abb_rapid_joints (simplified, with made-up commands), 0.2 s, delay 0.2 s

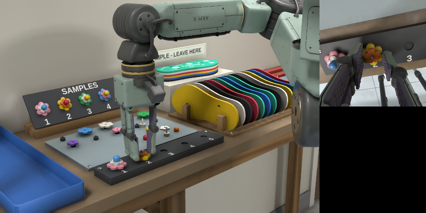R joints 45 107 -75 129 -68 90 -84, 547 137 36, 0 0 -100, -16 -99 0, 30. Torso joints 544. Base. Camera -98 581 357, 76 -58 -29, -61 -79 -3
MoveAbsJ [45.5,106.8,-75.3,129.5,-68.0,90.2,-84.3], v10, fine, tool0;
g_MoveTo 29.9;
Set_torso [543.7];
Set_base [0.0,0.0,0.0];

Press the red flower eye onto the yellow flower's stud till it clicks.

MoveAbsJ [46.8,107.2,-73.5,127.0,-66.5,92.1,-86.4], v100, fine, tool0;
g_MoveTo 17.9;
Set_base [0.0,-0.1,0.0];
